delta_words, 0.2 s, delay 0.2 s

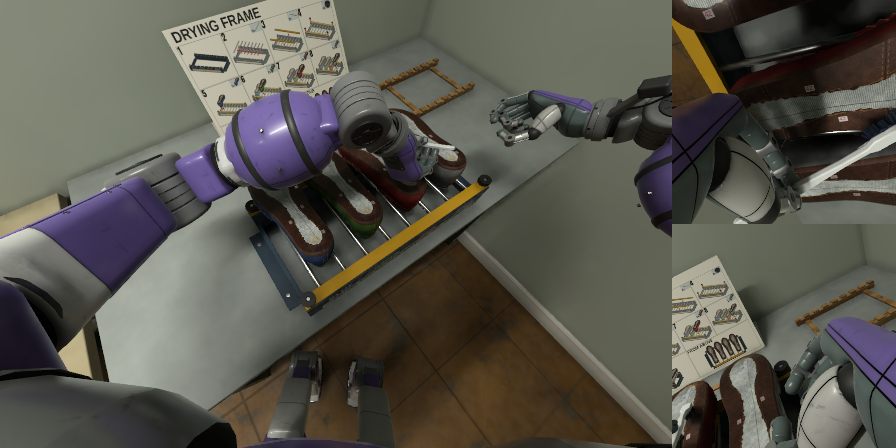R 308 343 384, -82 57 -5, -2 5 100, 13, tips 17 27 107, 17 67 108, 6 44 74, -10 40 66. L 170 360 354, 70 27 67, -15 -86 50, 0, tips 15 -37 124, 20 -51 125, 5 -52 125, -12 -53 122. Base. Head 6 63. Camera 536, 0 89 45, 100 0 0

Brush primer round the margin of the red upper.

R right 0t500500500i500500500m500500500r500500500 L right 30 up 2 near 51 tipaway 0t505464481i499520489m499508496r501508496 E500500
